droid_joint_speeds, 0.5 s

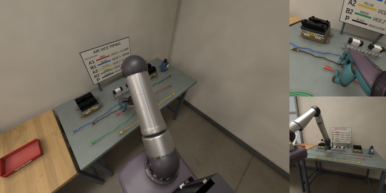R joints 9 53 -6 106 -67 -34 68, 568 -4 62, -1 39 -92, 100 3 0, 12, tips 17 27 106, 18 65 107, 6 43 74, -10 40 66, -21 39 60. Torso joints 806. Base. Head -31 49. Camera 10 113 829, 56 -34 -75, -52 -85 0

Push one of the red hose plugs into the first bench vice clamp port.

[-0.09, 0.21, 0.03, -0.10, 0.21, -0.01, -0.19, 0.88, 0.001, -0.001, 0.003, 0.000, 0.005, 0.002, 0.000, 0.000, 0.000, 0.000, 0.000, 0.000, 0.000, 0.000, 0.000, 0.000, 0.000, 0.000, 0.000, 0.00, 0.00]
